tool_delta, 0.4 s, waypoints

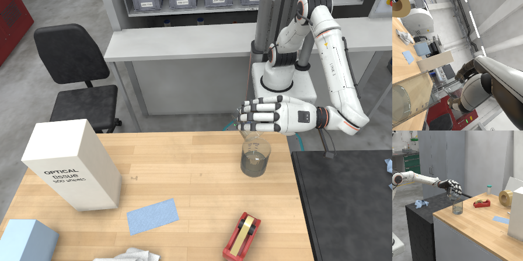R 122 666 534, -80 47 36, -59 -69 -41, 66, tips 21 23 176, 30 109 178, 5 111 178, -18 106 172, -38 123 156. Camera 846, -6 79 62, 100 7 0

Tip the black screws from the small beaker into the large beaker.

R505502493493489490485t500529494i499484497m501490498r500497499l499504499
